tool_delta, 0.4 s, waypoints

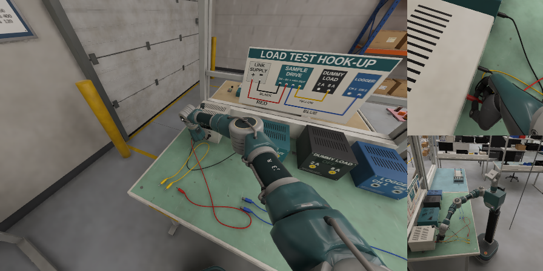R -50 562 624, -32 76 56, 72 58 -37, 0, tips 16 37 106, 19 57 108, 7 45 63, -10 43 57, -22 42 52. Base. Head -16 42. Camera 605, 0 67 74, 100 0 0

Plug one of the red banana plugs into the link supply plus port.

R501499494500502500510t501493500i498508499m500499509r500498508l501498507 B500500500
